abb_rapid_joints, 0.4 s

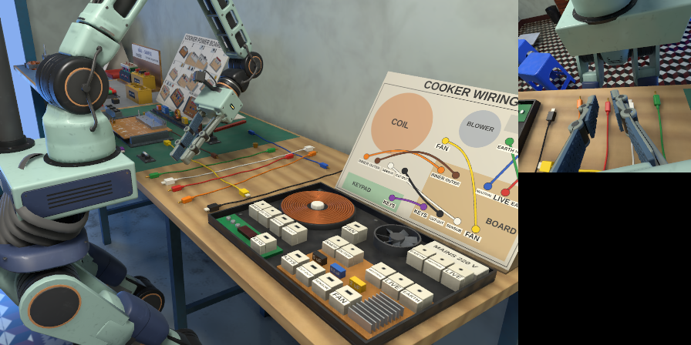R joints -8 35 -2 115 -4 80 -4, 256 4 886, -75 -17 -64, -22 98 0, 25. Torso joints 303. Base. Camera -195 -942 1257, 53 76 -38, 82 -58 0
MoveAbsJ [-8.1,35.1,-1.8,115.0,-4.0,79.8,-3.9], vmax, fine, tool0;
g_MoveTo 25.0;
Set_torso [302.7];
Set_base [0.0,0.0,0.0];

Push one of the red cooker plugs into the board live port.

MoveAbsJ [-8.0,36.3,-1.8,115.4,-3.8,77.9,-3.6], vmax, fine, tool0;
Set_base [-0.1,0.2,0.0];
